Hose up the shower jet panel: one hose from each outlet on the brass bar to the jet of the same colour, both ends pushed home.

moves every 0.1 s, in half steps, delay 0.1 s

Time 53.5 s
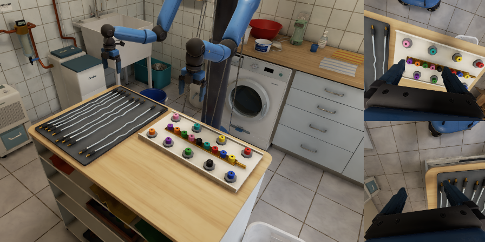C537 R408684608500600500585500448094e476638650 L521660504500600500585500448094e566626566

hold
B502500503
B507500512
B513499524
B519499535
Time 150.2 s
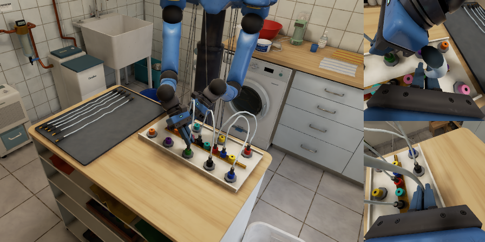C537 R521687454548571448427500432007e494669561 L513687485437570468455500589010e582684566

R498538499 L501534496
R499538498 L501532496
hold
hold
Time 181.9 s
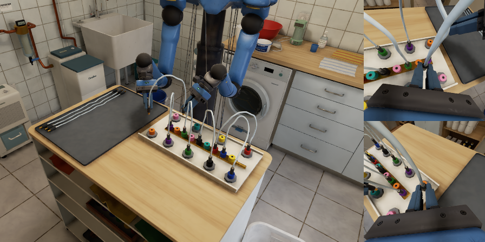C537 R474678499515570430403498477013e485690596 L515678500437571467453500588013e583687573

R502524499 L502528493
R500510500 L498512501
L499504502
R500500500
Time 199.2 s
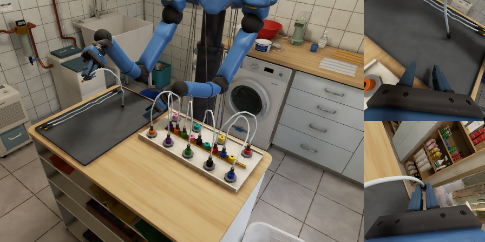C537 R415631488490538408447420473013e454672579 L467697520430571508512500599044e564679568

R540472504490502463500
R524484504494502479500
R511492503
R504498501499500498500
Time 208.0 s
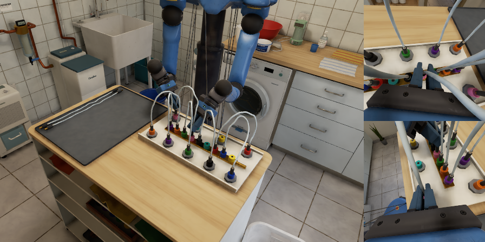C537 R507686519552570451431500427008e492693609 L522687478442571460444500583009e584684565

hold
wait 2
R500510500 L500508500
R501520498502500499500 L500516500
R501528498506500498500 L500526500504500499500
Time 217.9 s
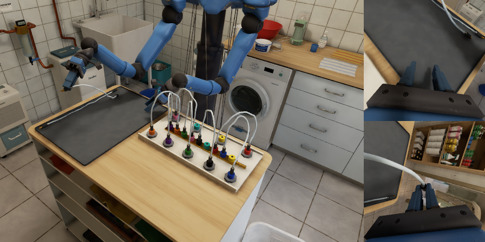C537 R390648494475550417505415447013e449671582 L466697533429571496495500600044e568685579

R598432512466514426500
R597438514473512426500
R585448515480508437500 L500498500
R569462513485504448500
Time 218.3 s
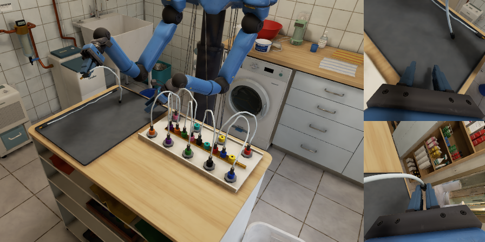C537 R411632497488539408451418471013e453674583 L466697533429571496495500600044e568685579

R548474508490502463500
R526484506494502479500
R511492503
hold
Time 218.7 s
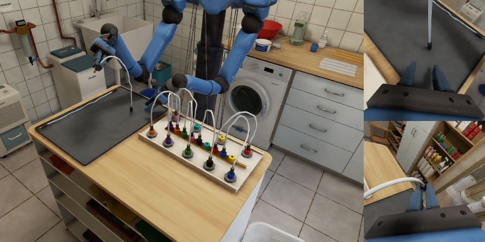C537 R422626499496533406429433479013e455675584 L466697533429571496495500600044e568685579

R500500500499500498500
hold
hold
L475508492507506496500
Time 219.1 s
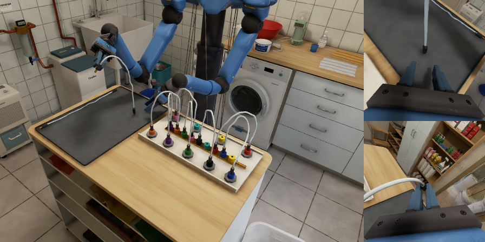C537 R422626499497533406428434480013e455675584 L466697533429571496495500600044e568685579

L448516484513514493490
R500500500 L441514486509510496500
L445512496504502499482
L461506502
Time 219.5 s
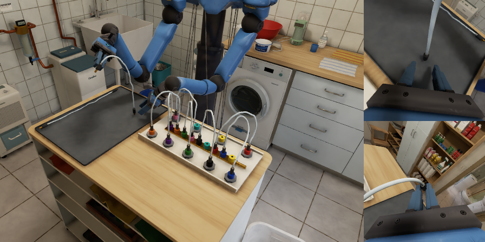C537 R423626499497533406428434480013e455675584 L457700530432573505501494600038e560678573

L482500503500500500500
L494498502
hold
hold
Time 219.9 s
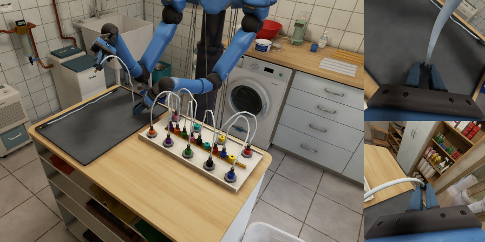C537 R423626499497533406428434480013e455675584 L452701530432573506501493600026e556676572

L500500500500500500474
hold
hold
hold
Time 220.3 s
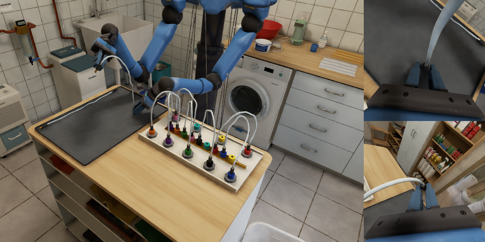C537 R423626499497533406428434480013e455675584 L452701530432573506501493600026e556675572

hold
hold
hold
hold
R516498500501502498500 L500484500
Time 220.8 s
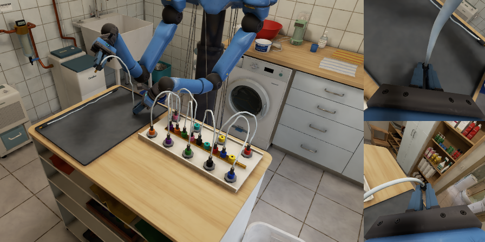C537 R423626499497533406428434480013e455675584 L452701530432573506501493600013e556676572

R538496496503502495500 L504466501
R570494492502502493500 L517452502498496501500
R596494490504502493500 L532448504496494501500
R612498487505496497500 L548456508496492501500
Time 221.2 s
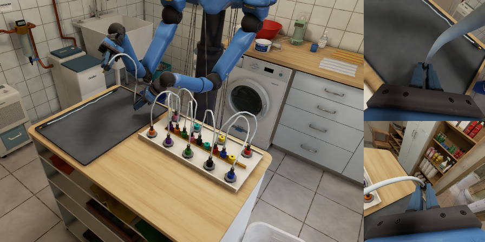C537 R434626498496535406425437480013e459676582 L454693531432573503499494600013e556676572

R618502486506492500500 L563472511496488501500
R619506488507488504500 L576486515496484501500
R619508490506484507500 L587494519496482501500
R620510492507480511500 L594498519496482501500
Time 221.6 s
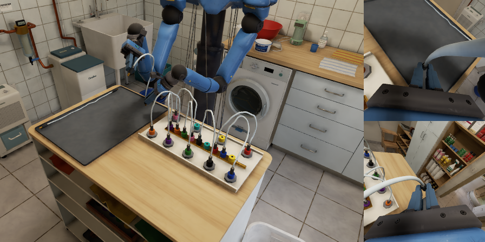C537 R460626495502539408427437472013e470677576 L469687533431572494489497599013e564682577

R619512496505478513500 L597498514496480501500
R620514500506476515500 L593496507497480503500
R619516504506474515500 L588494498497482503500
R618518511506472515500 L587494486497482503500
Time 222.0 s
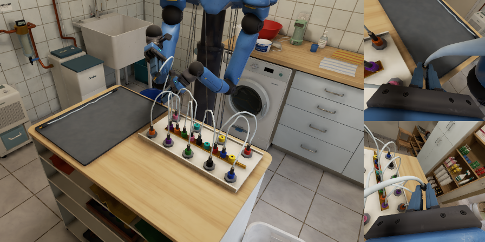C537 R487629494513544411441432458013e483679573 L490686536431570482474500597013e580690587

R618520517506472515500 L589492475499482502500
R613524522507476511500 L593490459501480504500
R604530527508478506500 L595492444499478504500
R588534529509482502500 L592494433499480504500
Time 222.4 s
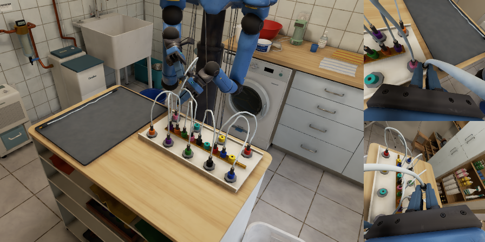C537 R512635498525550417457429444013e495680574 L510684529433568471460500592013e591693592

R571536527512490497500 L588496424501482504500
R556538525514496492500 L587496420501482502500
R543544524517502487500 L586496418499482502500
R526554522521510478500 L583494414499484502500
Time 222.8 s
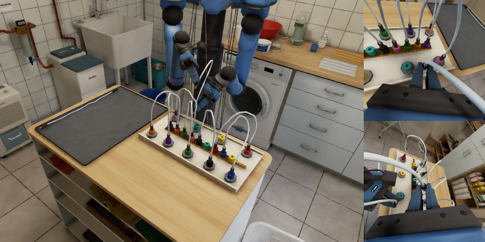C537 R528643504532556424458436435013e503683579 L530683512435566462448498585013e595694592

R514562521527520470500 L581488413500488500500
R496574517534532462500 L567482408501492498500
R483588515538542457500 L551478402501496496500
R479598514537544458500 L533478403502500491500
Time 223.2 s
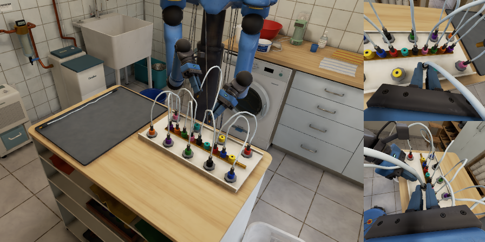C537 R530656508534564430437460433013e502687589 L545681495438566457442498581013e596691581

R483600513531540461500 L518484411503504489500
R490588509522528474500 L506508434502504493500
R495572503513516486500 L500530461501502496500
R499548502506508492500 L500532484
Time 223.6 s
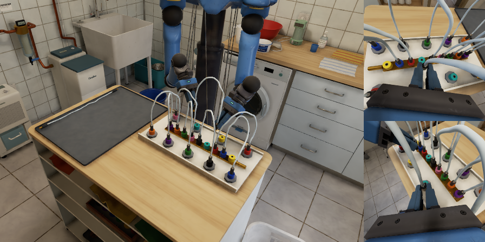C537 R526677510533570437414496450013e498692604 L550679475441570460443499582013e595685563

R501524502501504498500 L499524496
R500510500 L498514501
hold
hold
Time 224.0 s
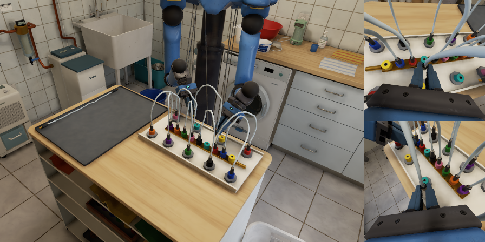C537 R526685510533571437412500453013e497693609 L550685473442571460444500583013e595685563

hold
R516506473 L473508482501500498500
R528516447 L448516466
R523520455502498499500 L456520472501500498500
R510520477 L478520485
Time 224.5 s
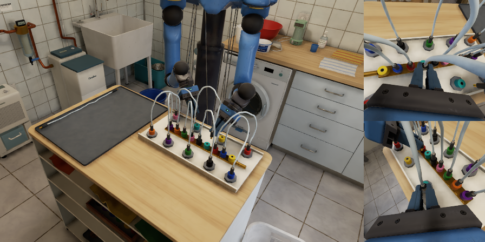C537 R528686506533571437412500453013e499692605 L546686471442572461444500583013e592683560

R504518493 L493516496
R502514501 L501512502
R501514504 L501514504
R501518502 L500518500
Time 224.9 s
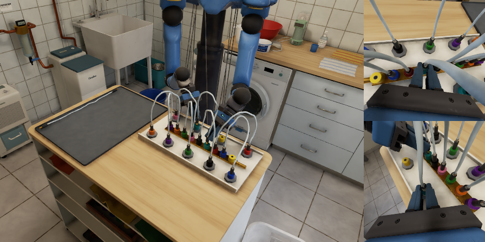C537 R531691501534571438412500453013e499692604 L541691467443572461444500583013e591683560

R500518500 L500520500
R498518500 L500520500
R498518501
hold
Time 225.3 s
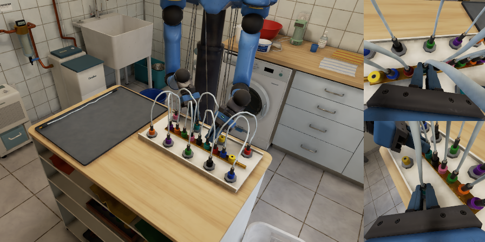C537 R531693502534570437412500453013e498693606 L541693467442571460444501583013e592684562

hold
R498512501504500501510 L498514501503500497510
R498512501504500501508 L498514499503500497508
hold
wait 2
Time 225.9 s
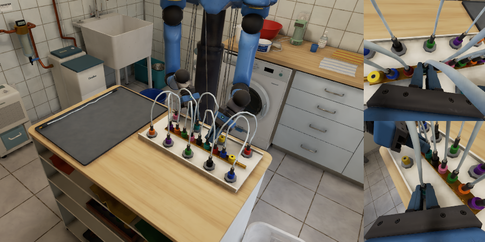C537 R531693502534569437412500453013e498693606 L541693467443571460444501583013e592684562

L499502498
L501496502500500500500
hold
hold
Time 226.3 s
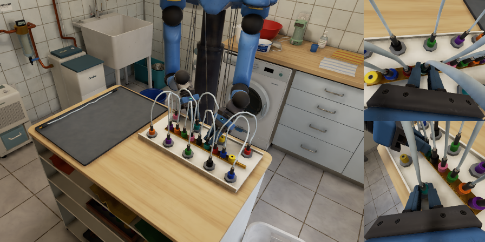C537 R530695501534571438412501453021e498693606 L541695467443572461444500583021e591684562

hold
hold
hold
hold
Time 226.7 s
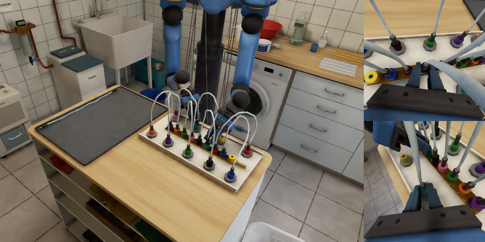C537 R531695502534571438412500453021e498693606 L541695467443572461444500583021e591684562

R507466488 L490468494499500502500
R513440478498500501487 L482442486497500505487
R510458483 L487458489
L495488497
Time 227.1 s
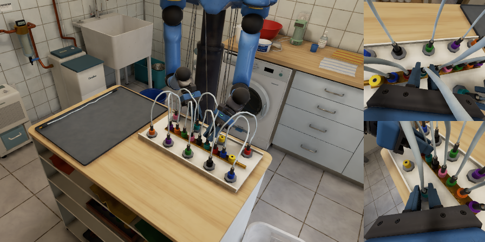C537 R532688499534571438412500453021e500692601 L539688466442571460444500583021e590682559

R500498500
hold
hold
hold
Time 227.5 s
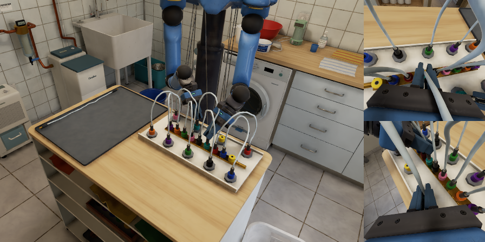C537 R532687498534571438412500453009e500691599 L539687465442571460444500583009e590681558

hold
R500498500500500500497
R500504500 L500504500
R500512500 L498512501
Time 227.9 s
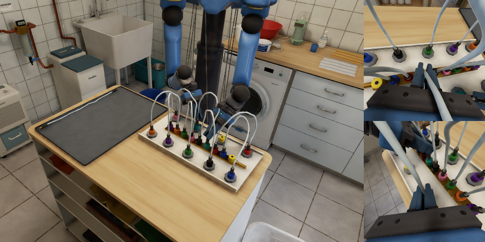C537 R532687498534571438412500453008e500691599 L539687465441571460444500583009e590681558

R500522500502500501500 L500522500502500499500
R500534500507500502500 L499532498506500498500
R499538498 L499538496508500498500
L499536496
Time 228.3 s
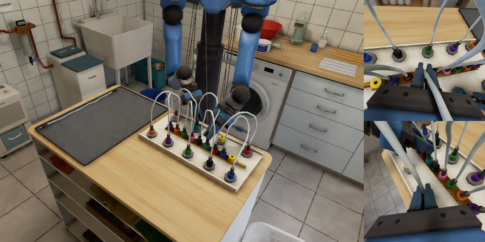C537 R533687499533570437412499453009e500691600 L538687466441570460444500583009e590681558

L499536496507500496500
hold
hold
hold
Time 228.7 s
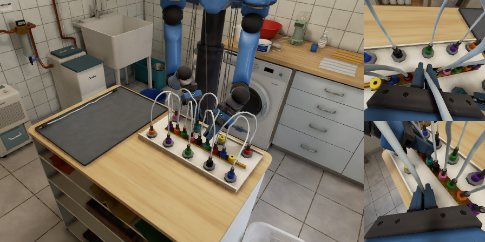C537 R533687499534570436412499453009e500691600 L538688466441570460444500583009e590681558

R498544492511500501500 L498542494509500496500
R497552490513500503500 L498548492
R498552492513500503500 L498552494511500495500
R497554497513500503500 L500552494
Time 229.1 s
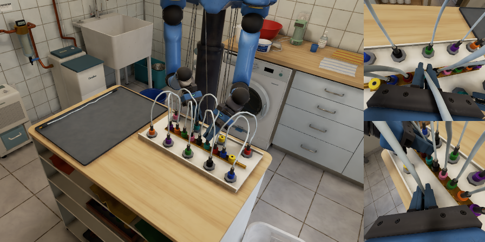C537 R533689498534570437412500453009e500691600 L538689465441570460444499583009e590681558

R497556495 L498556494
R494556493
R497546495 L499544496509500496500
R497532497509500504500 L499532496507500496500
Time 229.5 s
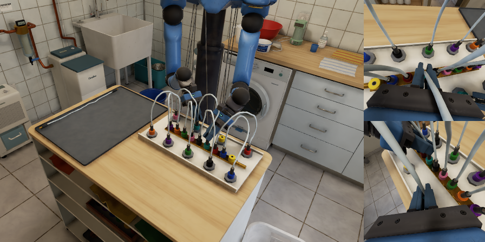C537 R533689498534570437412500453009e500691600 L538689465441570460444499583009e590681557

R498522499 L499522498505500495500
R498514499505500503500 L500514500503500495500
R498512501 L500512500
hold
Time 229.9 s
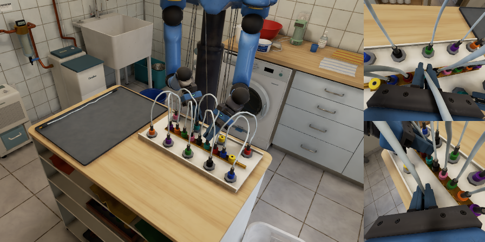C537 R533689498534570438412500452008e500692600 L538688465441570460444499583009e590682558

hold
R498512501502500501512 L499512498502500499511
hold
hold
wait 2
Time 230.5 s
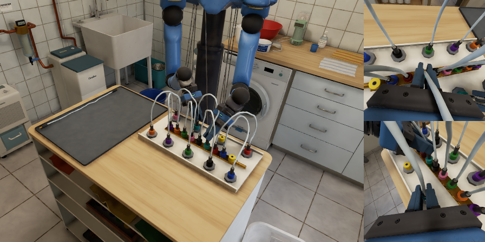C537 R532689498533571438412500453021e500691600 L538688465441570461444499583009e590682558

R499502498
R494496510 L510494508
R483488531 L528486522
R477480547 L543480530
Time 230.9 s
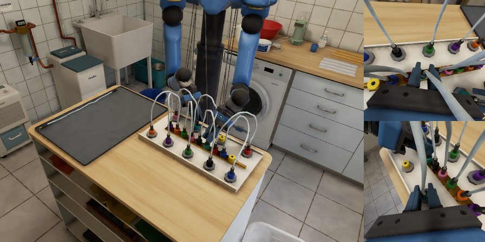C537 R532690498533571438412500453020e500692601 L538690465441571461444499583020e590682559

R474474552 L548476533
R484472541501498498500 L539482529502500499500
R508470523499492496500 L521496524
R531456515496480493500 L509510529506500498500
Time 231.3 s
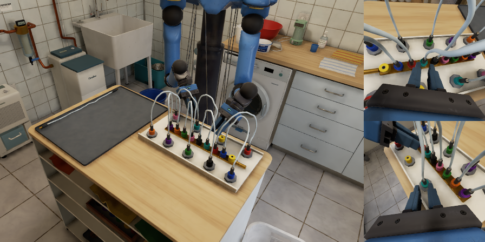C537 R527685508534571438412500452020e498693606 L548685472441571461444499583020e594684562

R549430520491466488500 L508516546508502498500
R549406531482454488500 L502520565509502496500
R537392538474444494500 L494520582509504496500
R503394534462444504500 L474518591509508496500
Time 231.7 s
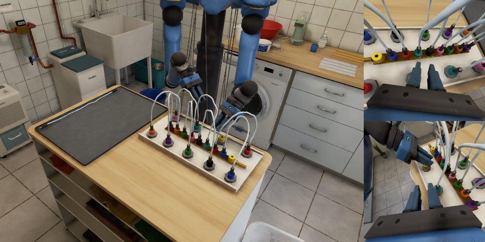C537 R536669514553563444426502432020e498691600 L550688482443574465444495583020e595688569

R458406521450450515500 L453516597511510495500
R420428504446460524500 L437510593509512496500
R395454486450476530500 L429506578505514497500
R384476476457490532500 L430502564501512498500
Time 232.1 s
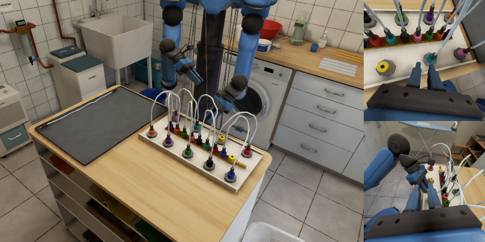C537 R529649519568551447458468415020e492688589 L541691503443578475450492586020e594691580

R380490475464500530500 L434500556500512500500
R379498478471506530500 L437498551500512500523
R377502478473510532500 L438496547500512500500
R377504480475510531500 L441496544498510501500
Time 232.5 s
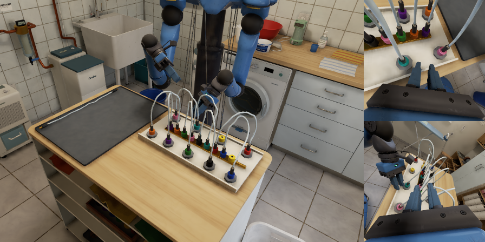C537 R502645514557549435472437428020e482686588 L526691516442579480458492590020e591692585

R376506483479512532500 L443496542499510502500
R374508485482512534500 L445496541499512502500
R375508489484510535500 L448496540498510501500
R376510491486510535500 L452496537499510502500
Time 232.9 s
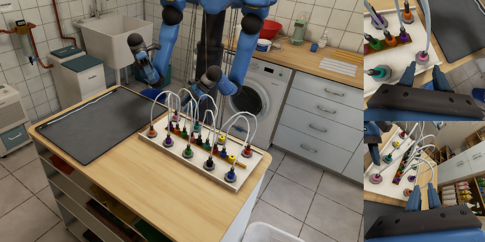C537 R475646510540549423485420442020e474686590 L513691526440579484466493594043e588692586

R376512491489510536500 L455496534499510502500
R376514491491510537500 L457498532499510502500
R376516491493510537500 L458498529497510503500
R378518490497508536500 L459498525497508503500
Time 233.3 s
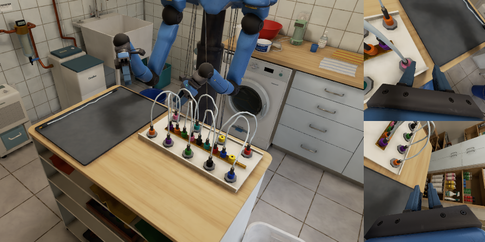C537 R447649508521550416505414450020e466684592 L502690534438578487473494596043e584691587

R378520490499508537500 L460498521499508502500
R378526492502506539500 L461498516499508502500
R378528490506506538500 L464498513499508502500
R379532488510504537500 L465498509497508503500
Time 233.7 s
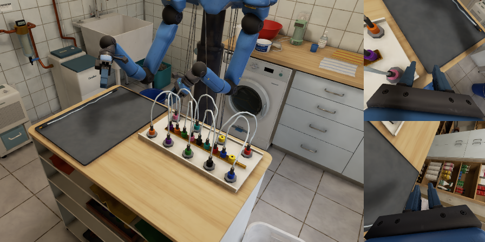C537 R423652506505552415524416450020e459681592 L494690538437577490478495597043e581691586

R383538487512502540500 L466498503497508505500
R384542484515500542500 L467500498499508504500
R386546484519500541500 L467500494499506502500
R389552485524498543500 L466500490497506503500
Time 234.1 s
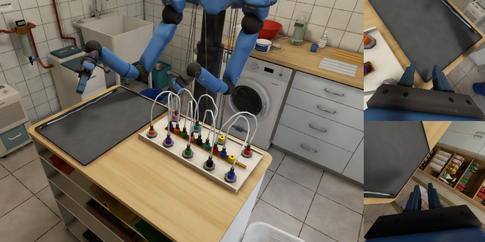C537 R393661504485558420549434444020e452676590 L485689540434575493485497599043e577689585

R389556487528494544500 L464502489497506505500
R393560493532490543500 L465506491497506505500
R396566496534488543500 L467510492497508505500
R408568497533488539500 L469516493497506505500
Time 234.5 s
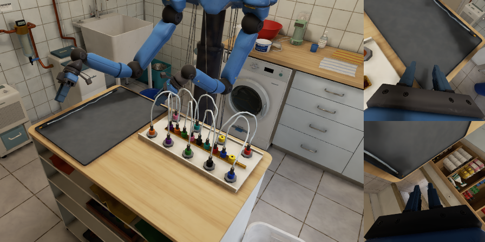C537 R368673501469566431569466437020e444669585 L477690537432573494490498599043e573687582

R425568497531488531500 L475524492497504503500
R447558495522490523500 L484528496499504502500
R474540494512494513500 L494524500
R492522494 L500516500
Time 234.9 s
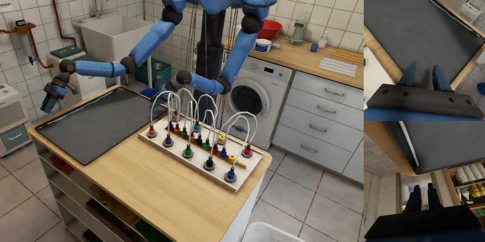C537 R351688501459571442580497440020e438661581 L472695536430571496494500600043e572687581

R499508496
hold
L500500500
hold
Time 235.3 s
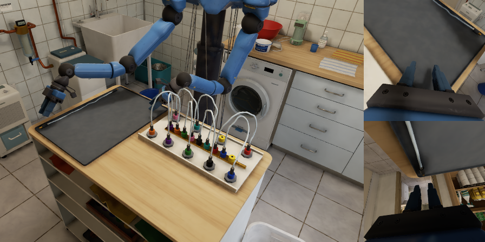C537 R349691500458571443580500441020e438660581 L472697536429571496494500600043e572687582

hold
R496526493
R493552489
R494554491502500501500
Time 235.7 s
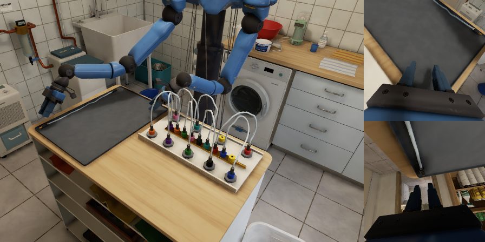C537 R349693499458571443580500440020e437659580 L472697536429571496494500600043e572687582

R496542493
R502522493
R509506494
R507504496
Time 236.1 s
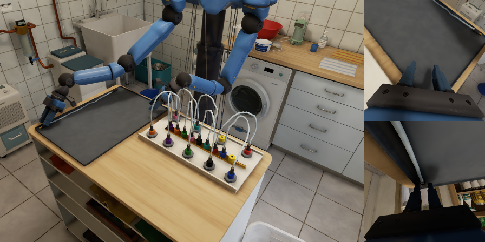C537 R348703497458571444580501440020e437657579 L471698536429571496494500600043e572687582

R504508499
R502510499
R500508500
R500504500
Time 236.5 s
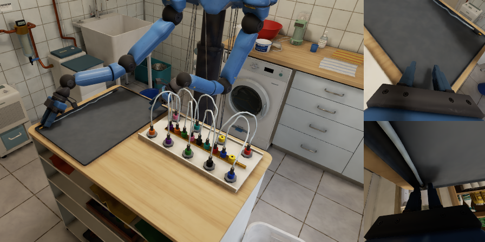C537 R349704497458571444580501440021e437658579 L472697536429571496494500600043e572687582

hold
hold
R500498500498500501479
hold
